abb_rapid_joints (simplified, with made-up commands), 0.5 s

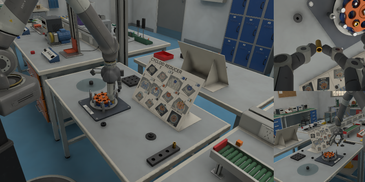R joints 27 28 -13 122 9 36 -90, 426 -276 152, 5 2 -100, 89 45 6, 9, tips 0 -18 175, 30 94 176, 0 15 177, -30 95 176. Torso joints 833. Base. Camera -371 -853 722, 77 41 -48, 48 -88 2
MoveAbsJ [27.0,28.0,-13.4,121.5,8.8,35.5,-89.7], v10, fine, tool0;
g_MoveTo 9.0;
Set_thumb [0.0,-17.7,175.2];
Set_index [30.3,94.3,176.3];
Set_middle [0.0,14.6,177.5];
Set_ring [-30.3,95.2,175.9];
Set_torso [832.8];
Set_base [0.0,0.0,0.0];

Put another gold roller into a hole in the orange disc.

MoveAbsJ [9.3,27.7,-12.6,122.0,8.3,34.5,-69.9], v300, fine, tool0;
g_MoveTo 0.0;
Set_thumb [0.0,-8.2,171.6];
Set_index [30.3,94.2,176.3];
Set_middle [0.0,-1.2,171.3];
Set_ring [-30.3,94.9,176.1];
